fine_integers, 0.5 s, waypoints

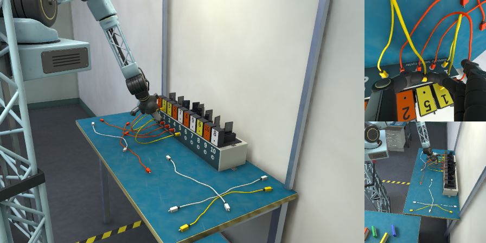R 753 152 911, 59 10 -80, 25 92 30, 6, tips 0 -16 158, 30 95 177, 0 13 160, -30 95 176. Camera -370 -868 1493, 74 56 -37, 61 -79 4
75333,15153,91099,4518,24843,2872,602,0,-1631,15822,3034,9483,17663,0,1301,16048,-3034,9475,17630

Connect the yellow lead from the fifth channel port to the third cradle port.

76690,14635,92424,4548,24828,2894,0,0,-827,15259,3034,9517,17608,0,44,15295,-3034,9490,17633
